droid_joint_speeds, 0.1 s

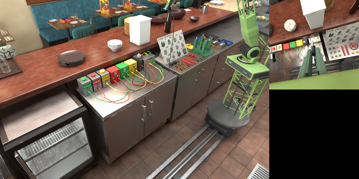R joints 12 23 77 -29 63 64, 866 -278 1492, 22 -48 -85, -92 -39 -1, 12. Torso joints 735. Base. Camera 1605 1234 1913, -22 -76 -61, -96 29 -1

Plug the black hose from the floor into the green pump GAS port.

[-0.12, 0.21, -0.11, -0.01, -0.10, 0.21, 1.00, 0.000, 0.000, 0.000, 0.00]
